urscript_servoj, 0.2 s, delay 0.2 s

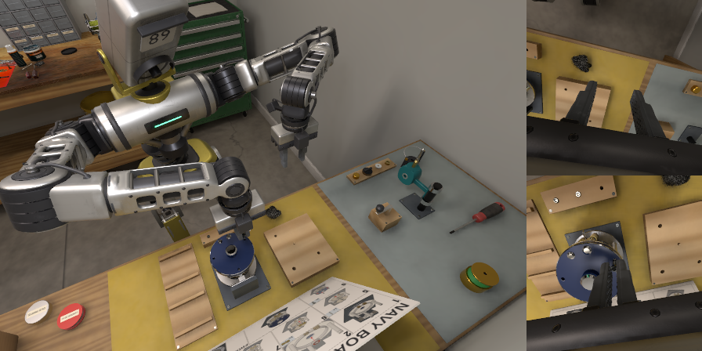R joints 110 9 -107 89 -69 78 -96, 424 19 134, 0 0 -100, 17 99 0, 8. L joints 127 63 -111 125 110 -92 49, 339 245 186, 0 1 -100, 16 99 1, 46. Torso joints 412. Base. Camera 719 -96 692, -56 35 -75, 57 82 -5
servoj([1.9277, 0.1558, -1.8623, 1.5477, -1.2044, 1.3576, -1.6731]) # right
rq_move(236) # right
servoj([2.2094, 1.1063, -1.9330, 2.1812, 1.9177, -1.5996, 0.8637]) # left
rq_move(149) # left
set_torso([0.412])
set_base([0.000, 0.000, 0.0000])

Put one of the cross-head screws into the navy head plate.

servoj([1.9206, 0.1436, -1.8713, 1.5423, -1.2144, 1.3556, -1.6671]) # right
rq_move(255) # right
set_base([0.000, 0.000, 0.0004])
